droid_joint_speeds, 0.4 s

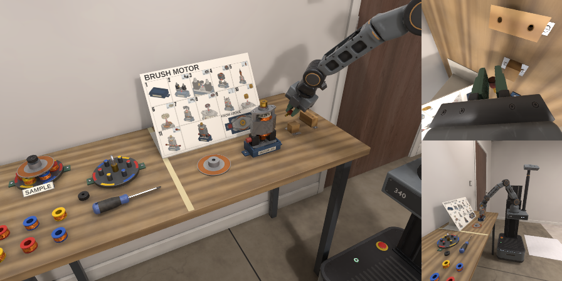R joints 69 27 108 -17 20 -72, 231 -487 77, 6 -43 -90, -31 85 -43, 15. Torso joints 433. Base. Camera 913 314 634, -32 -77 -56, -90 42 -6

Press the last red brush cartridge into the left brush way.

[-0.14, -0.22, 0.39, -1.24, -0.26, 1.47, 1.00, 0.000, 0.000, 0.000, 0.000]
